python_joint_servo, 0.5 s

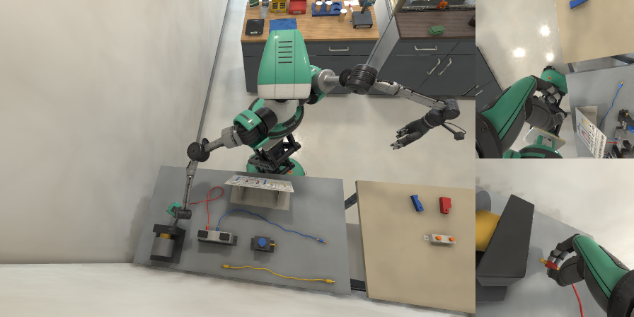R joints 124 131 -124 75 34 -91 115, -25 -775 51, -4 -5 -100, -93 -38 6, 10, tips 15 33 124, 24 57 126, 5 58 125, -10 42 56, -22 42 51. L joints 137 -5 147 62 -140 -100 48, 506 230 408, -30 -82 -49, -8 -49 87, 29, tips 15 -25 125, 24 -69 126, 7 -69 126, -10 -40 66, -21 -39 59. Torso joints 356. Base. Camera 500 -535 1355, -39 18 -90, 62 77 -11
right.servo_j([2.159, 2.286, -2.166, 1.310, 0.597, -1.586, 2.010])
right.gripper.move(0.010)
right.move_thumb(0.015, 0.033, 0.124)
right.move_index(0.024, 0.057, 0.126)
right.move_middle(0.005, 0.058, 0.125)
right.move_ring(-0.010, 0.042, 0.056)
right.move_little(-0.022, 0.042, 0.051)
left.servo_j([2.398, -0.087, 2.574, 1.084, -2.444, -1.751, 0.830])
left.gripper.move(0.029)
left.move_thumb(0.015, -0.025, 0.125)
left.move_index(0.024, -0.069, 0.126)
left.move_middle(0.007, -0.069, 0.126)
left.move_ring(-0.010, -0.040, 0.066)
left.move_little(-0.021, -0.039, 0.059)
torso.move(0.356)
base.move(0.000, 0.000, 0.000)

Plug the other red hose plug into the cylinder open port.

right.servo_j([2.012, 2.376, -2.141, 1.482, 0.524, -1.338, 1.827])
right.gripper.move(0.000)
right.move_thumb(0.018, 0.057, 0.114)
right.move_index(0.021, 0.045, 0.120)
right.move_middle(0.005, 0.047, 0.120)
right.move_little(-0.021, 0.041, 0.052)
left.move_ring(-0.010, -0.040, 0.065)
